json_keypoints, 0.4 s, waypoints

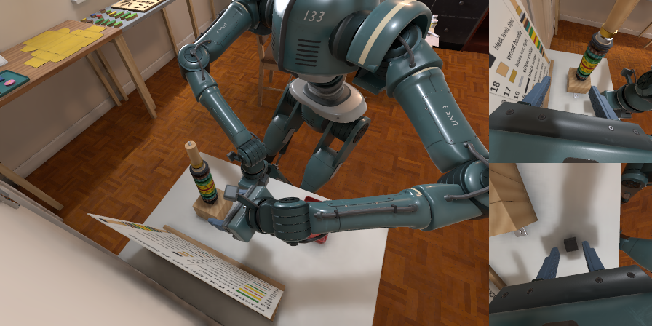R 358 112 41, 1 -1 -100, -90 -44 0, 44. L 498 189 221, 27 -75 -61, -94 -34 0, 74. Base. Camera 580 454 728, -31 -53 -79, -80 59 -8
{"right": {"points": [356.7, 112.9, 160.6, 386.4, 125.9, 40.7, 328.9, 97.6, 40.5]}, "left": {"points": [464.8, 278.6, 293.6, 453.2, 173.0, 220.6, 541.8, 205.0, 221.0]}, "base": [0.0, 0.0, 0.000]}

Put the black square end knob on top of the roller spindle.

{"right": {"points": [354.9, 113.9, 134.3, 384.7, 127.1, 14.4, 327.1, 98.8, 14.2]}, "left": {"points": [464.8, 278.5, 293.5, 453.2, 172.9, 220.5, 541.8, 204.8, 221.0]}, "base": [0.0, -0.1, 0.000]}
